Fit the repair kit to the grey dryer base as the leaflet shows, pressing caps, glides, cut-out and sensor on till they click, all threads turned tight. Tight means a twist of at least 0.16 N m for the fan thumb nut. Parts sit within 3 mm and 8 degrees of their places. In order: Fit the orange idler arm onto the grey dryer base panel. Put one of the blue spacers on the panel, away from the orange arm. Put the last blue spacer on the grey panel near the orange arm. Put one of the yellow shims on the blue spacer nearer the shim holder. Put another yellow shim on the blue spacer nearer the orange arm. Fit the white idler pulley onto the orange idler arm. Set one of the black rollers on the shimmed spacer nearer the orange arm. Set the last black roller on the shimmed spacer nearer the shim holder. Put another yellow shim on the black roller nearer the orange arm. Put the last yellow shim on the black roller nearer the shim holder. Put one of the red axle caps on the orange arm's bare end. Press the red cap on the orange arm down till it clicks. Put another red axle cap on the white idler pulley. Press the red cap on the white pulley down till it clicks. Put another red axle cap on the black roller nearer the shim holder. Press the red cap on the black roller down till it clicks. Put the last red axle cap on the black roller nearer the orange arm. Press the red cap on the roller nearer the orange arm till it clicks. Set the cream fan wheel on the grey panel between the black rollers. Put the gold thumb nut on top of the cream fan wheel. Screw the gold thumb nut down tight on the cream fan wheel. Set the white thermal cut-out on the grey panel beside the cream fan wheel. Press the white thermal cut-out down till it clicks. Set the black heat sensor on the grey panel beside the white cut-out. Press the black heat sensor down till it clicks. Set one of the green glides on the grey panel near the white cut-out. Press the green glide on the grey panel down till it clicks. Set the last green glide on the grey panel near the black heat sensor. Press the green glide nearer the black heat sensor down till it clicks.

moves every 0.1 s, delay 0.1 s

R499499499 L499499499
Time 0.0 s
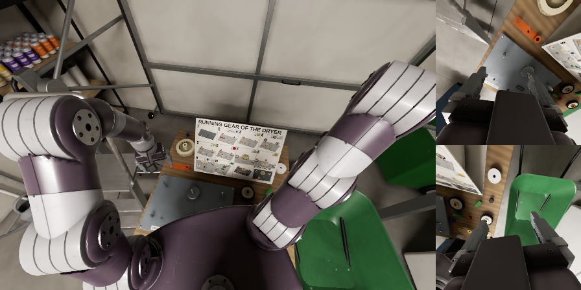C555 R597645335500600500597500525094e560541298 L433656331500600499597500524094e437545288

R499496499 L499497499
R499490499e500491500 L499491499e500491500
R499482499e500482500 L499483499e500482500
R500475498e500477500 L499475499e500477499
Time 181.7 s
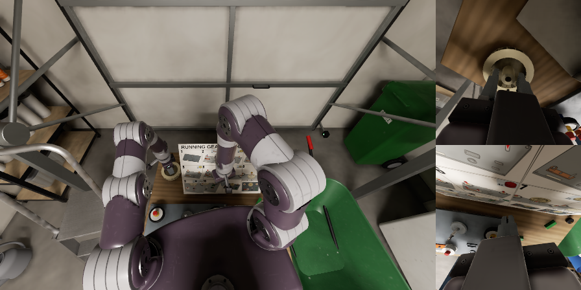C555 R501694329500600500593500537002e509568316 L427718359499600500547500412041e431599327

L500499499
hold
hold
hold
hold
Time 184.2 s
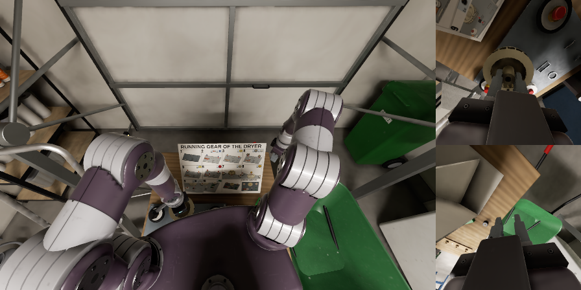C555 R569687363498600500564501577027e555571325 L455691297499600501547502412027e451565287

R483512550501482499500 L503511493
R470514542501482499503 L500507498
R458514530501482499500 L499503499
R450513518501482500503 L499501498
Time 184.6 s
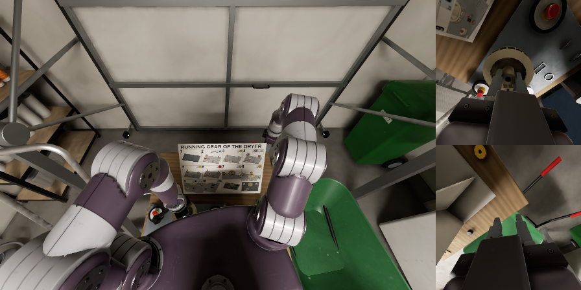C555 R562692381499600500543501590033e551582335 L456695294499600500547500412027e453569284

R446511509501482500500
R444513504501482500503
R444516503501483500500
R448522503500484500500 L500500499
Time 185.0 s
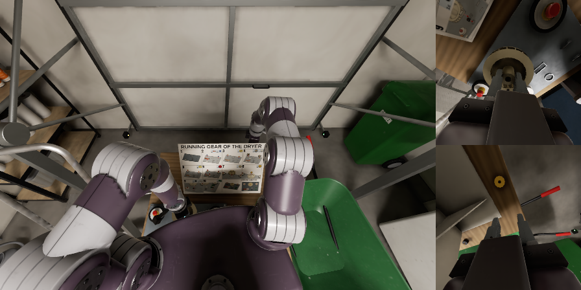C555 R541698386500600500519500598039e539587340 L457695294499600500547501412027e454569285

R457531502500485500500
R469536501501487500500
R483533500501491501500
R493522499
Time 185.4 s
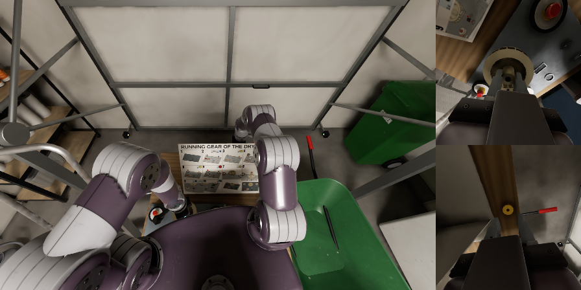C555 R525711387501600500500500600039e529597343 L457696294499600500547500412027e454569284

R498511499
hold
hold
hold
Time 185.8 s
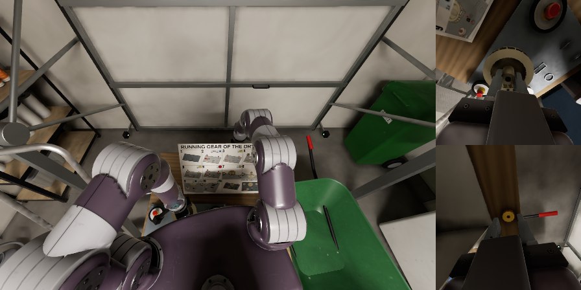C555 R524715387500600500498500600039e528603344 L457696294499600500547500412027e454569285

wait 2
R499499499 L499499499
R498499499
hold
L499500498
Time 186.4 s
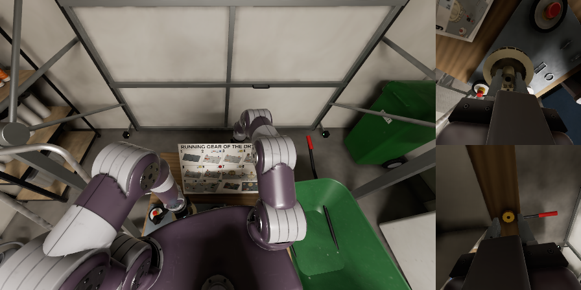C555 R524715387500600500498500600039e528602344 L456696294499600500547500412027e454569285

hold
hold
L500499499
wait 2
L499502499
L499505499
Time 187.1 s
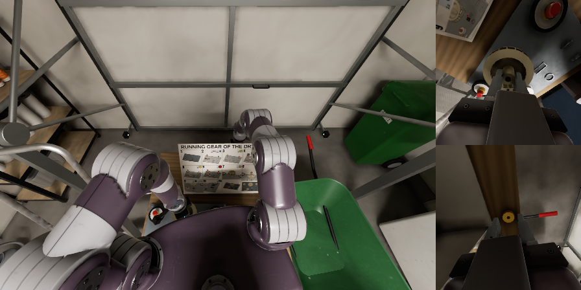C555 R524715387500600500498500600039e528603344 L456696294499600500547500412027e454569285

L499509498
L499511499
L500513499
L500512499
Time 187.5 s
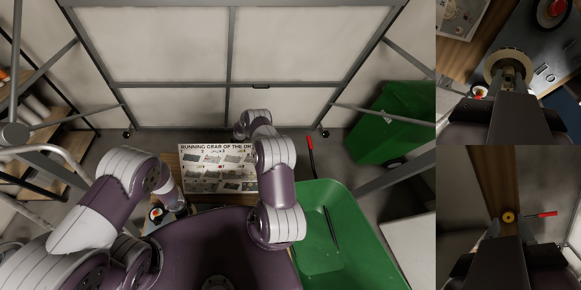C555 R524715387500600500498500600039e528603344 L456699294499600500547500412027e453573285

L500507499
hold
hold
hold
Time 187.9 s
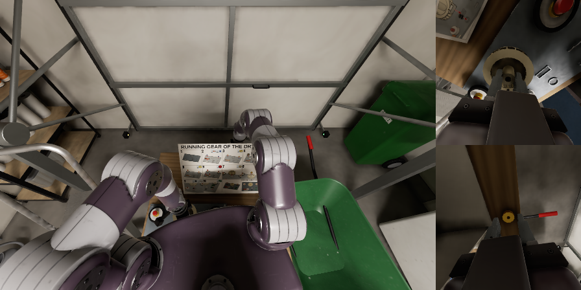C555 R524715387500600500498500600039e528603344 L456703294499600500547500412027e453577284

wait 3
L500500498
hold
Le499501500
L500505498
L500511498
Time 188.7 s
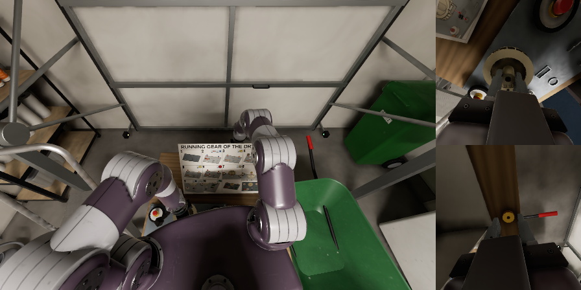C555 R524715387500600500498500600039e528602344 L456703294499600500547501412027e453577284

L500515498
L500516498499500499500
L501513498
L501510498e503509513
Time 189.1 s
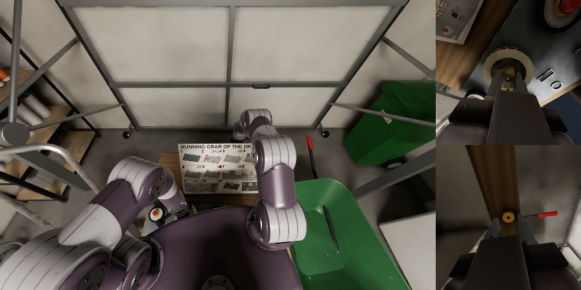C555 R524715387500600500498500600039e528602344 L456709294500600500547500412027e453582284

R500498499500499500500 L500506498e504505513
Le503502510
Le501499506
hold
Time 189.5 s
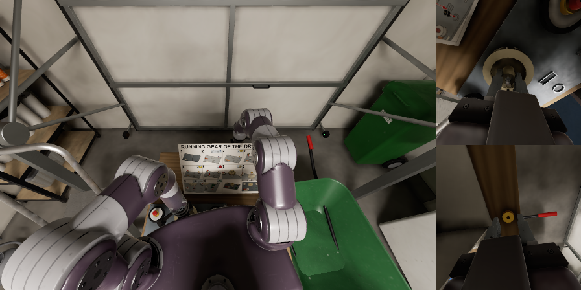C555 R524715387500600500497500600039e528602344 L456712294500600499548499412027e454585286

hold
hold
L500499498500500501513
hold
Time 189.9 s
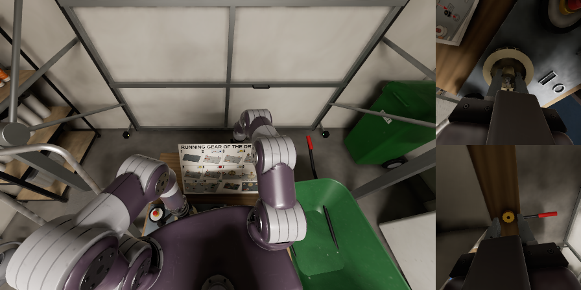C555 R524716387500600500497500600039e528603344 L456712294500600500548500412027e454585287

hold
hold
hold
hold
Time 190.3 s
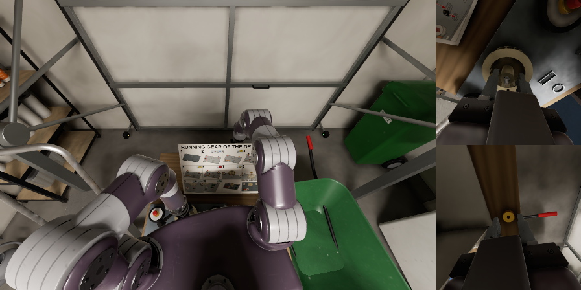C555 R524715387500600500497500600039e527603345 L456712294500600500547500412040e454585288

hold
hold
R502507498
R504515498
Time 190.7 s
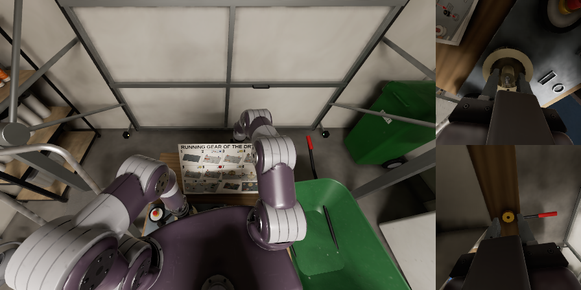C555 R524716387500600500497500600039e528603344 L456712294500600500547500412040e454585287

R503519498
R501517499 L500500499
R500510499
R500502499501500499500
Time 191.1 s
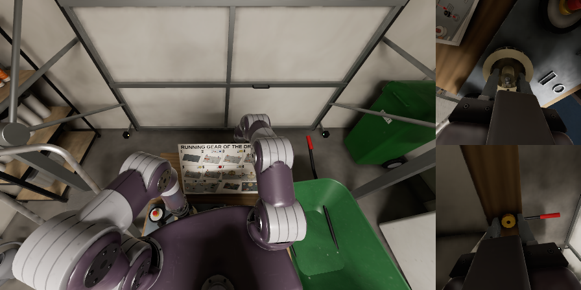C555 R525723387500600499497501600039e528609345 L456712294499600500547500412040e455585289

hold
R499499498500500500461
hold
hold
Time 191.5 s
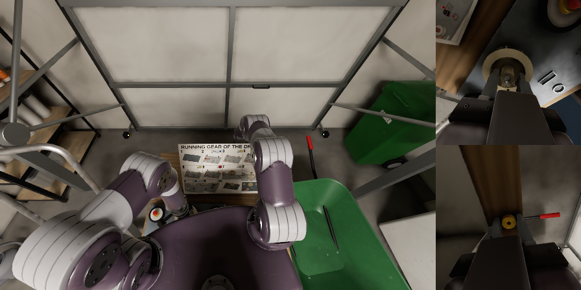C555 R525723387500600500497500600029e528610345 L456712294499600500547500412040e455585289

R500499500
hold
hold
hold
R500489499 L500492499
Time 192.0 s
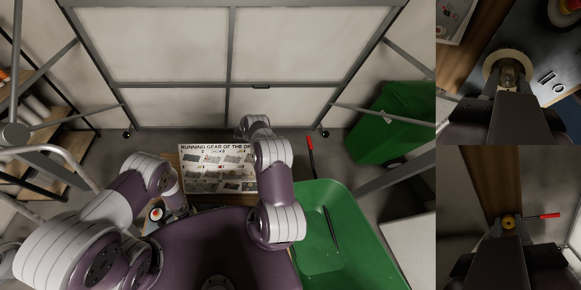C555 R525723387500600500497500600029e528610345 L456712294499600500547500412040e455585289

R500478499500499500500 L499483498
R499461499500497500500 L494471498
R499449498500495501500 L487464496
R500441499500493501500 L474467493
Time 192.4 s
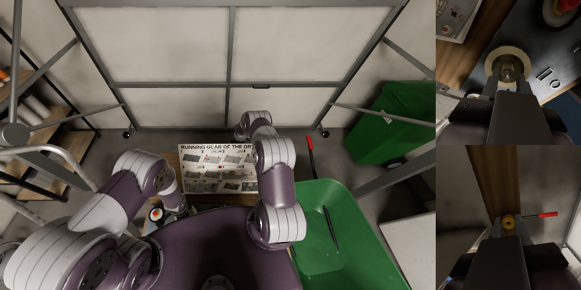C555 R525715387500600500495500600029e528602344 L455706293499600500547500412040e454579288

R501440498499492501500e502474493 L464476491e470476509
R501441499499490501500e502484487 L467485492e473485511
R502440500500487501500 L477491494
R504442498500485501500 L489496496
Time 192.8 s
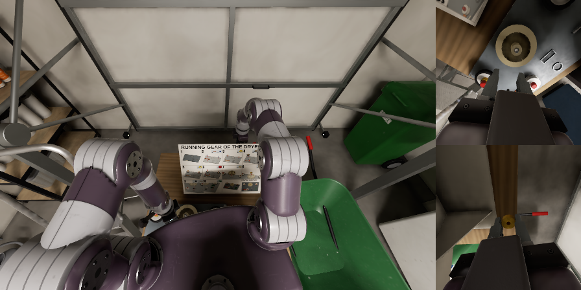C555 R526692387498600500484500599029e530586337 L444695291500600500548500412040e443568289

R506443498499483501500
R506450497498481501500 L500500498500500500500
R504455495499480501500
R498462489499480501500 L500500500
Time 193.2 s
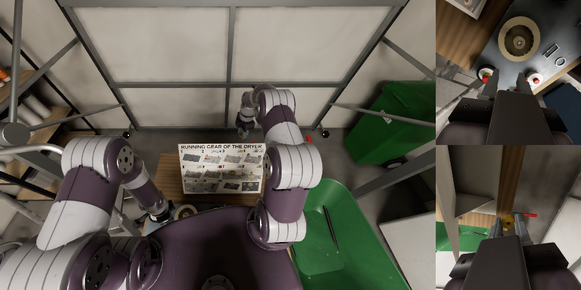C555 R528669387497600499461500592029e531572330 L441694290500600500547500412040e441567289

R492468481499481500500
R486473471499483500500
R480476463499486500500
R474480457499488501500
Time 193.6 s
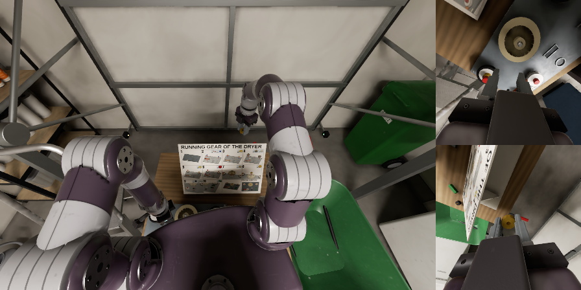C555 R525656380497600498438500579029e530562321 L441694290500600500547500412040e441567288

R469485454499488501500
R462491456499486500500
R456496461499484500500
R451502469499482500500
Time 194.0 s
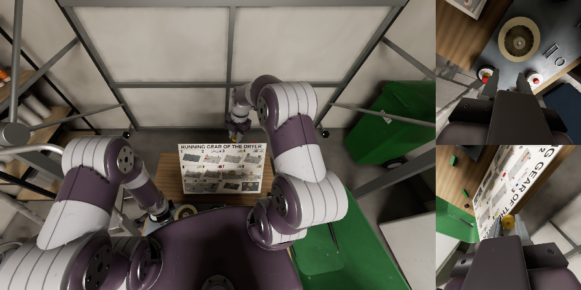C555 R512649363497600497425500566029e525554308 L441694291500600500547500412040e441567289

R448507475499482501500
R446511481499482501500
R445513486500482501500
R444515489501483500500
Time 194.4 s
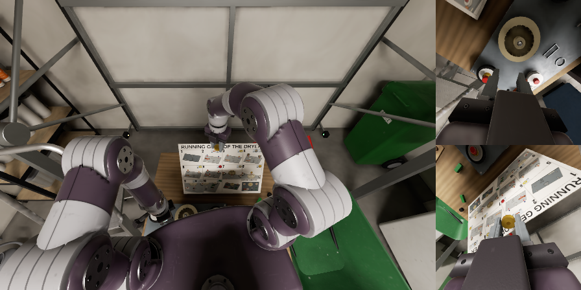C555 R492652352499600496411501545029e517554304 L441694291500600500547500412040e441567289

R444516491501485501500
R444517494501487501500
R444518495501488501500
R448517496501494501500
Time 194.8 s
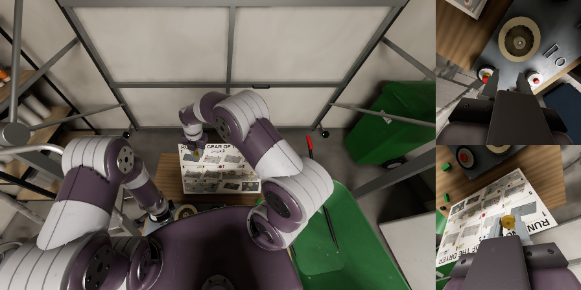C555 R469659349500600497403501525029e504560308 L441694291500600500547500412040e441567289

R451516496502502501500
R456515496502511501500
R460514496501516501500
R463515497501519501500
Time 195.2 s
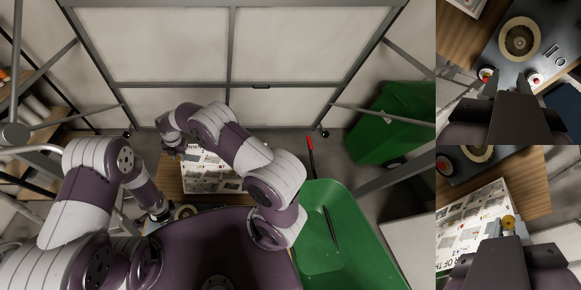C555 R449666348501600498403501526029e491569310 L441694291500600500547500412040e441567289

R465518498501519500500
R468524498501520500500
R474529497501518501500
R484527498502515501500
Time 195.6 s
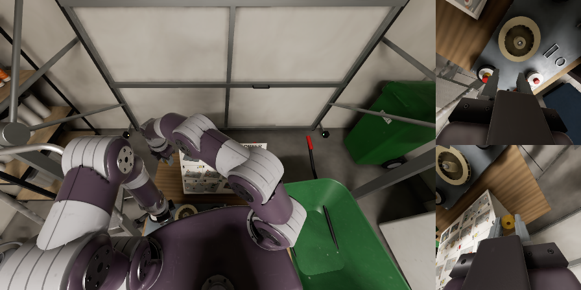C555 R434674347501600499414502550029e481580312 L441694291500600500547500412040e441567289

R493521498501510501500
R499511499500505501500
hold
hold
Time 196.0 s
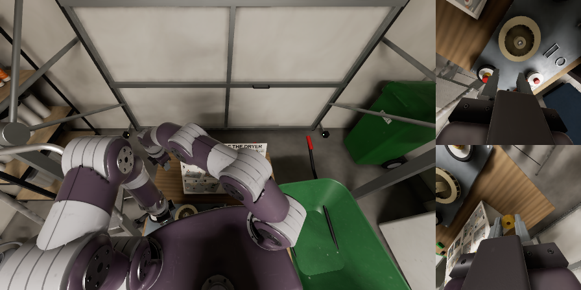C555 R430683347500600500422500563029e477588313 L441694291500600500547500412040e442567289

hold
R501499499
hold
R502499499
L502499500
R502499499
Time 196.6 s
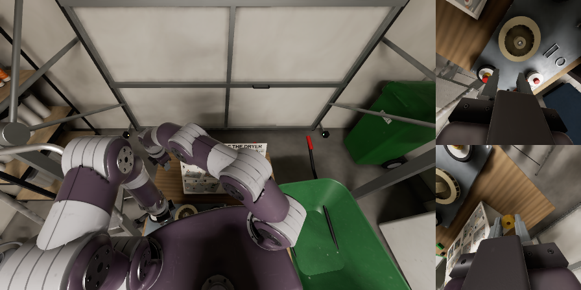C555 R430683347500600500422500563029e477588313 L441694291500600500547500412040e441567289

hold
hold
L501499499 B499500500
B493501496
B482502490
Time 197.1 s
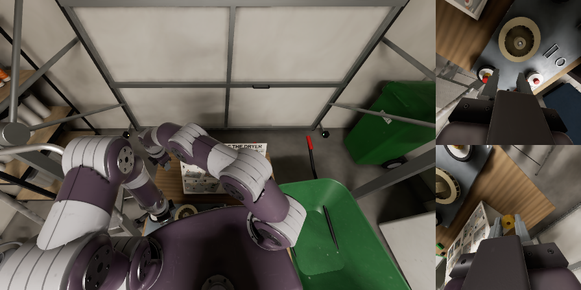C555 R430683347500600500422500563029e477588312 L441694291500600500547500412040e442567288

B469504482
R502497494501500500500 B457506476
B446508471
B439509467
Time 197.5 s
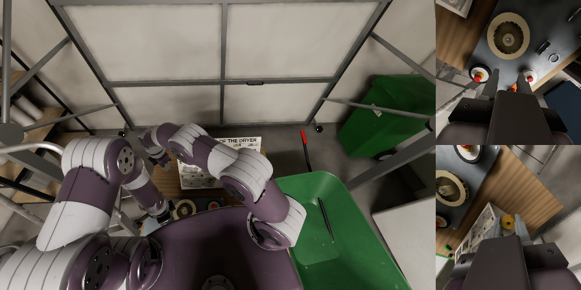C555 R430683345500600500422500563029e478587310 L442694289500600500547500412040e442567286

B435509464
B435510463
B437510465
B441509468
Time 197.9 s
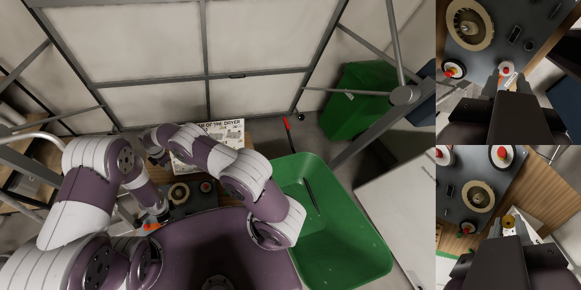C555 R430683347500600500422500563029e477588313 L441694291500600500547500412040e441567289

B449507472
B461505478
B472504484
B485502492
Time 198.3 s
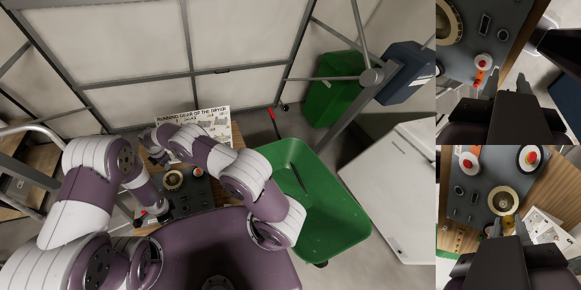C555 R430682348500600501422500563029e477588315 L441694292500600500547500412040e441567291

hold
hold
R501500502
hold
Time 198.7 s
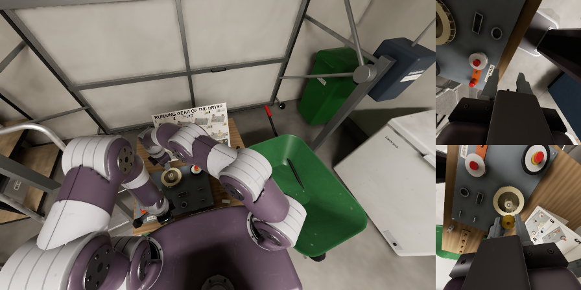C555 R430683347500600500422500563029e477588313 L441694291500600500547500412040e442567289

hold
R502499497
R501506498
R501515499e495507504 Le500500499
